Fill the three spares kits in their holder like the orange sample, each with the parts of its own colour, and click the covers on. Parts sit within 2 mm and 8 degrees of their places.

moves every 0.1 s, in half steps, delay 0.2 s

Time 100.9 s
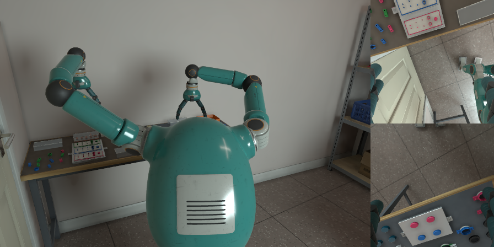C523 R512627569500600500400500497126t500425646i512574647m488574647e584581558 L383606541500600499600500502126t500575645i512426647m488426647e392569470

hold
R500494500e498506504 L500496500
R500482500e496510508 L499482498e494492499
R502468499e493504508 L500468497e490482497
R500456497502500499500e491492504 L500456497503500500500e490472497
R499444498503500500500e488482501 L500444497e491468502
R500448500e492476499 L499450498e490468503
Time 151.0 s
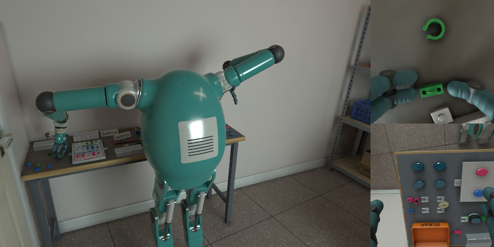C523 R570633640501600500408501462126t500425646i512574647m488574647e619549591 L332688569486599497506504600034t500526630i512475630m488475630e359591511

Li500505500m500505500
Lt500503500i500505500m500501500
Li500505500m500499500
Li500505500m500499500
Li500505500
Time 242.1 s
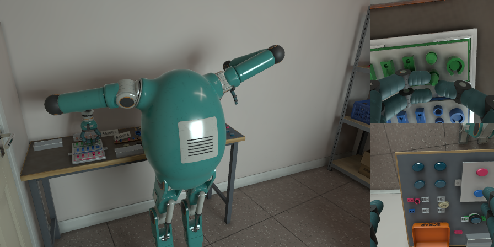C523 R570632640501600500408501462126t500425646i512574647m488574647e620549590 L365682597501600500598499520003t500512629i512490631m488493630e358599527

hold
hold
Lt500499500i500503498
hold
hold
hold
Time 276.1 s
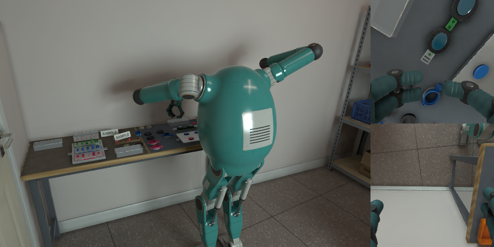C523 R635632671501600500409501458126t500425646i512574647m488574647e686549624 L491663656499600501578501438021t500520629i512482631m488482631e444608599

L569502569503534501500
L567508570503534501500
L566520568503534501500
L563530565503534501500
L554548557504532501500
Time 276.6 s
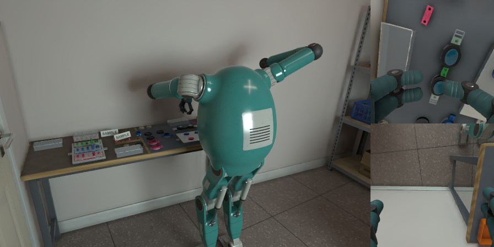C523 R635632672501600500409501458126t500425646i512574647m488574647e686549624 L510664676498600503554504416021t500520629i512482631m488482631e462606618

L544566546504528501500
L527568529504522501500e548532509
L512560515503516501500
L504546505502508499500
L502530499
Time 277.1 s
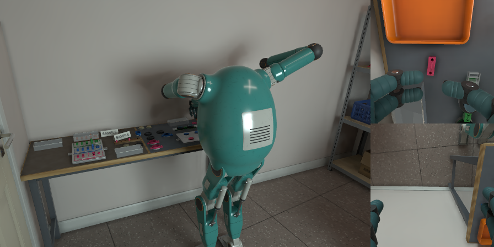C523 R635633672501600500409501458126t500425646i512574647m488574647e686549624 L523678690498600506529506405021t500520629i512482631m488482631e481610627

L500516500
L500504500500500500500
hold
hold
hold
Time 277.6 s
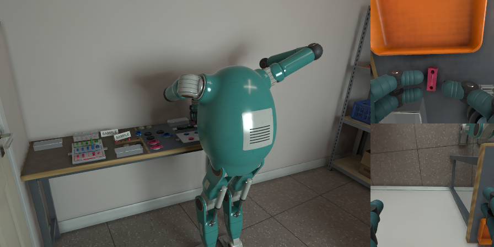C523 R635632672501600500409501458126t500425646i512574647m488574647e686549624 L524685690498600507525507404021t500520629i512482631m488482631e483613626

L498502501500502500500
L499506503
L499506503
L499506503500502500500
L499508503
L500510500
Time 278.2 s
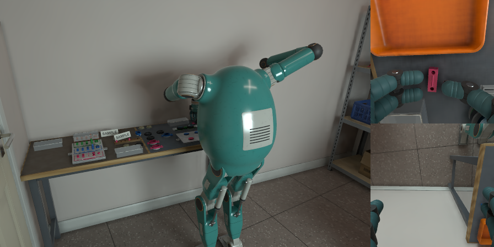C523 R635633672501600500409501458126t500425646i512574647m488574647e686549624 L523686691498600507524507403021t500520629i512482631m488482631e484613626

L502512499
L500512500
L500510500
L500506500
L500506500
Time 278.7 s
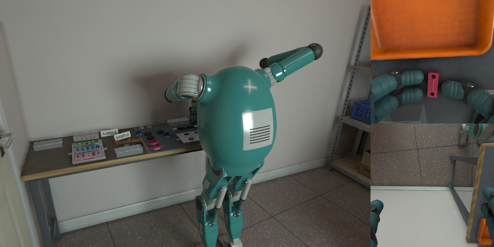C523 R635633672501600500409501458126t500425646i512574647m488574647e686549624 L523688691498600507524507403021t500520629i512482631m488482631e485614626

L500500500
hold
hold
Lt500500501
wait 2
Lt500495501i500506500m500505500
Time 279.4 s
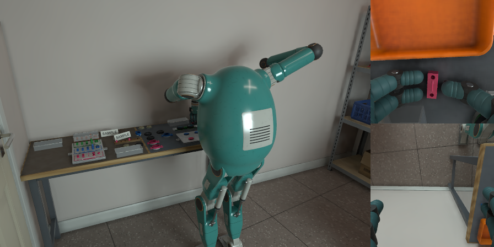C523 R635632671501600500409501458126t500425646i512574647m488574647e686549624 L523689691498600507524507403021t500519629i512482631m488482631e485615626

Lt500495500i500506499
Lm500505500
Lt500497500i500506500m500505500
Lt500497500i500505500m500505500
Lt500502500i500502500m500505500
Lt500500499i500500499m500501499
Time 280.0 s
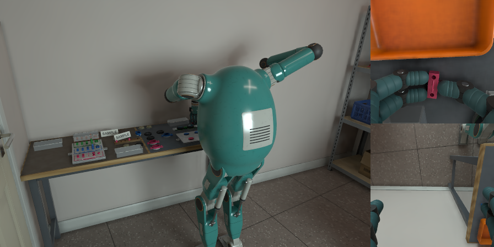C523 R635633672501600500409501458126t500425646i512574647m488574647e686549624 L523689691498600507524507403010t500515630i512488631m488487631e485615626

Lt500498498i500501498m500501498
L500498500
L500492500t500496499i500503499m500502499
L500484500
L500478500
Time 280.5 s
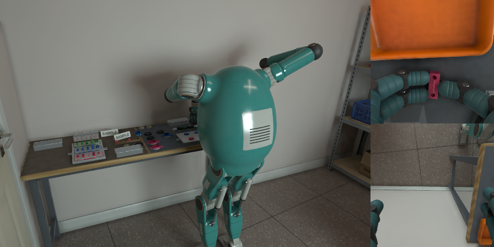C523 R635633672501600500409501458126t500425646i512574647m488574647e686549624 L523689691498600507524507403009t500515629i512489630m488489630e485615626

L502480499
hold
hold
hold
L495486498500498500500
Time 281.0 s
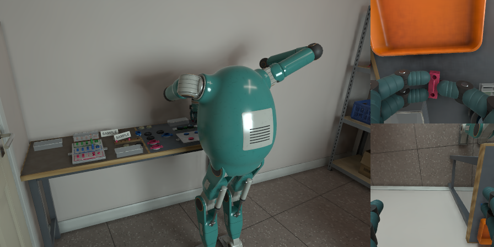C523 R635632672501600500409501458126t500425646i512574647m488574647e686549624 L523685691498600507524507403008t500514629i512489631m488489631e483613627

L488470491500494500500
L471460476500490500500
L451460458500486500500
L431468444500482500500
L422480434500480500500
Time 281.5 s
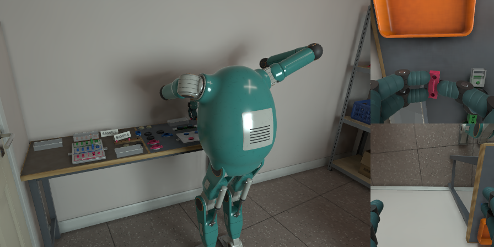C523 R635633672501600500409500458126t500425646i512574647m488574647e686549624 L519678687498600507529507405008t500514629i512489631m488489631e478610625

L418490429499478498500e414506435
L415494428499476498500e420508429
L416498430498474501500
L416500430498474501500
L418502429500474500500
